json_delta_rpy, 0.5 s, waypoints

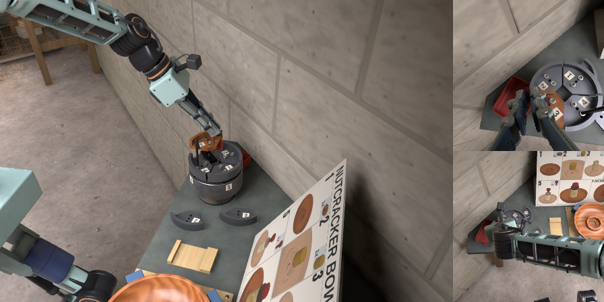R 508 306 158, 55 12 -83, 19 -98 -1, 8. Base. Camera 670 -415 674, -14 77 -62, 99 16 -1

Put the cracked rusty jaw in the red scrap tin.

{"arm": {"position": {"x": 17.9, "y": 27.6, "z": 8.5}, "rotation": {"roll": 0.0, "pitch": 0.3, "yaw": -20.2}, "grip": 0.00}, "base": {"forward": 0.0, "left": 0.2, "turn_left": 0.0}}
